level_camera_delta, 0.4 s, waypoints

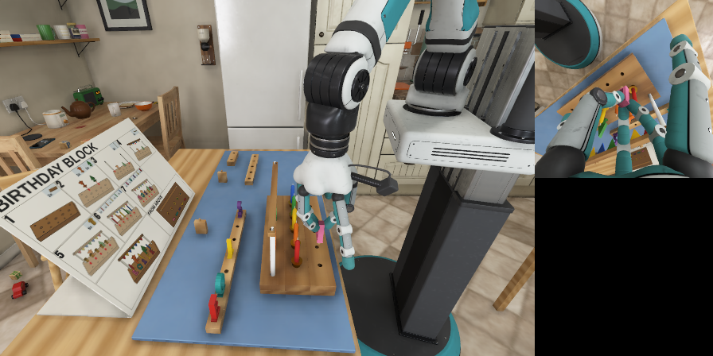R 94 316 367, 1 100 1, -100 1 5, 8, tips 0 -13 146, 95 -31 142, 6 9 147, -7 9 147, -92 -30 144. Base. Camera 473, -1 51 86, 100 2 0

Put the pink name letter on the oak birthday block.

R508552494499500500492t500505497i497502502m496496498r503495497l500500500 B500500500
